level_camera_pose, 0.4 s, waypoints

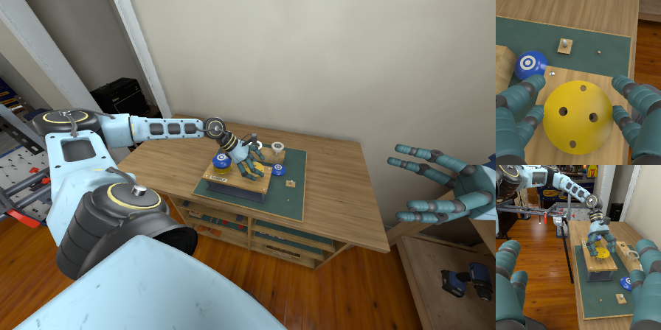R 288 241 188, -91 17 38, 38 -8 92, 112, tips 19 -66 131, 19 66 131, -19 66 131, -19 -66 131. L 36 458 422, 66 75 -5, -9 2 -100, 65, tips 19 41 131, 19 -41 132, -19 -44 131, -19 44 131. Camera 611, 0 73 69, 100 0 0
R572560297409517538538492592112t500500500i500500500m500500500r500500500 L509615355566575495491502400065t500500500i500500500m500500500r500500500

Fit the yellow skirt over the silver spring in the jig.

R572560297409516538538492592112 L509620355565575495491501400066m500535493r500466494
